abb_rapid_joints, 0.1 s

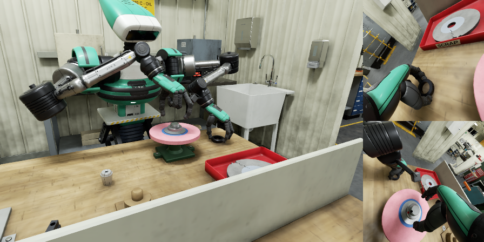R joints 80 36 -58 120 64 -86 33, 451 -9 151, 4 -1 -100, 76 65 2, 68, tips 15 5 125, 23 88 126, 6 88 125, -10 40 66, -22 39 59. L joints 110 54 -111 127 55 -90 112, 457 194 21, -1 0 -100, -82 -58 1, 43, tips 15 -18 124, 24 -75 126, 5 -76 125, -10 -40 62, -21 -40 56. Torso joints 244. Base. Camera 1045 -377 365, -79 52 -33, 55 84 2
T_ROB_R: MoveAbsJ [79.9,36.0,-57.6,119.8,64.1,-85.5,33.4], vmax, fine, tool0;
T_ROB_R: g_MoveTo 67.9;
T_ROB_R: Set_thumb [15.2,5.3,124.6];
T_ROB_R: Set_index [23.2,88.1,125.8];
T_ROB_R: Set_middle [6.2,88.2,125.4];
T_ROB_R: Set_ring [-9.9,40.0,65.7];
T_ROB_R: Set_little [-21.6,39.4,59.4];
T_ROB_L: MoveAbsJ [109.9,53.6,-111.5,127.1,54.9,-89.7,111.6], vmax, fine, tool0;
T_ROB_L: g_MoveTo 42.9;
T_ROB_L: Set_thumb [15.3,-17.6,124.4];
T_ROB_L: Set_index [23.9,-75.3,125.6];
T_ROB_L: Set_middle [5.4,-75.6,125.0];
T_ROB_L: Set_ring [-9.8,-40.2,61.5];
T_ROB_L: Set_little [-20.8,-39.8,55.7];
Set_torso [243.6];
Set_base [0.0,0.0,0.0];

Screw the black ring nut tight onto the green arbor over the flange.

T_ROB_R: MoveAbsJ [78.6,39.9,-54.7,121.0,65.4,-85.1,35.5], vmax, fine, tool0;
T_ROB_R: g_MoveTo 67.8;
T_ROB_R: Set_thumb [15.2,5.1,124.6];
T_ROB_R: Set_index [23.2,88.3,125.8];
T_ROB_R: Set_middle [6.2,87.9,125.4];
T_ROB_R: Set_ring [-9.9,40.1,65.0];
T_ROB_R: Set_little [-21.2,39.5,59.1];
T_ROB_L: MoveAbsJ [111.9,52.5,-108.2,126.9,59.3,-93.7,112.2], vmax, fine, tool0;
T_ROB_L: g_MoveTo 27.8;
T_ROB_L: Set_thumb [16.8,-41.1,118.9];
T_ROB_L: Set_index [22.4,-63.8,123.1];
T_ROB_L: Set_middle [6.4,-63.7,122.0];
T_ROB_L: Set_ring [-9.8,-40.2,58.6];
T_ROB_L: Set_little [-20.9,-39.9,54.5];
Set_base [-0.1,0.0,0.0];
